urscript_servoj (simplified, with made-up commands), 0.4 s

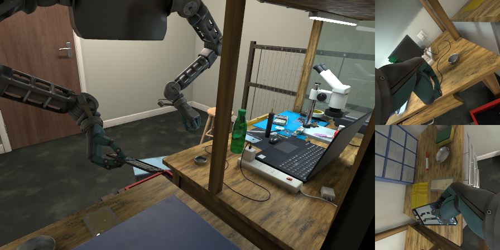R joints 52 50 -124 122 -32 -71 -126, 362 -125 169, 70 69 -22, 40 -62 -68, 0, tips 20 42 123, 21 56 126, 4 51 125, -12 47 118. L joints -36 56 -58 122 -56 -77 109, 120 266 67, 11 17 -98, -95 -25 -16, 0, tips 18 -41 107, 19 -52 108, 7 -44 69, -10 -42 61. Torso joints 508. Base. Camera 937 -266 516, -79 48 -39, 51 86 4
right: servoj([0.9146, 0.8685, -2.1675, 2.1373, -0.5651, -1.2415, -2.2077])
right: rq_move(255)
right: set_thumb([0.020, 0.042, 0.123])
right: set_index([0.021, 0.056, 0.126])
right: set_middle([0.004, 0.051, 0.125])
right: set_ring([-0.012, 0.047, 0.118])
left: servoj([-0.6245, 0.9790, -1.0103, 2.1339, -0.9824, -1.3391, 1.8967])
left: rq_move(255)
left: set_thumb([0.018, -0.041, 0.107])
left: set_index([0.019, -0.052, 0.108])
left: set_middle([0.007, -0.044, 0.069])
left: set_ring([-0.010, -0.042, 0.061])
set_torso([0.508])
set_base([0.000, 0.000, 0.0000])

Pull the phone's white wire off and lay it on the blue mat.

right: servoj([0.9143, 0.8685, -2.1672, 2.1375, -0.5660, -1.2425, -2.2070])
right: set_thumb([0.012, 0.078, 0.101])
right: set_index([0.019, 0.027, 0.109])
right: set_middle([0.005, 0.041, 0.119])
right: set_ring([-0.011, 0.042, 0.116])
left: servoj([-0.7770, 1.0681, -0.8703, 2.0343, -0.8724, -1.4597, 2.2653])
left: rq_move(253)
left: set_thumb([0.018, -0.045, 0.104])
left: set_index([0.020, -0.048, 0.105])
left: set_middle([0.007, -0.044, 0.068])
left: set_ring([-0.010, -0.042, 0.060])
set_base([0.000, 0.000, -0.0001])
